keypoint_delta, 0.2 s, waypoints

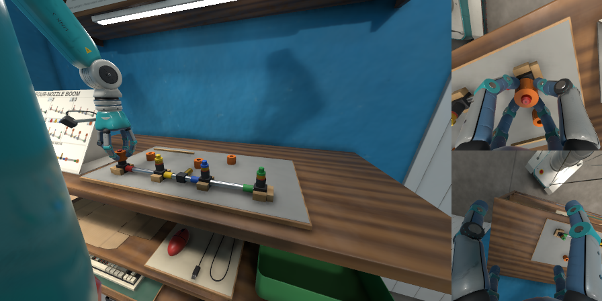R 264 -126 124, 0 100 0, -68 0 73, 126, tips 0 -73 123, 72 0 123, 0 72 123, -72 0 123. L -320 158 430, -1 100 1, -100 -1 -10, 28, tips 0 21 124, 22 0 123, 0 -20 124, -20 0 123. Base. Head 47 19. Camera 234, 0 33 95, 100 0 0

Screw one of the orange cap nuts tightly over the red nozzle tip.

R500500500 L500501500518500514481501486t500485493i482500491m500518491r515500491
